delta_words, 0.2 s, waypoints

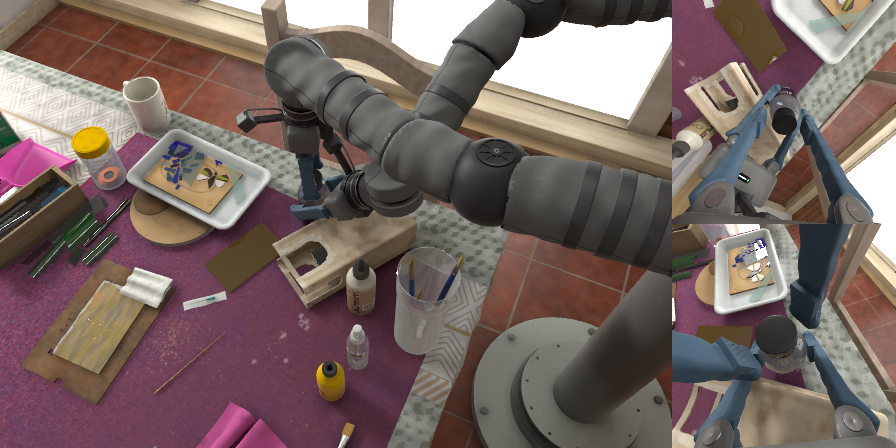R -77 874 641, -56 71 43, 60 0 80, 58. L -72 802 637, 0 100 0, 5 0 100, 54. Camera 1699, -3 83 56, 100 4 0

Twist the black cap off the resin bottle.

R right 0 tipaway 0 close 9 L right 0 close 40
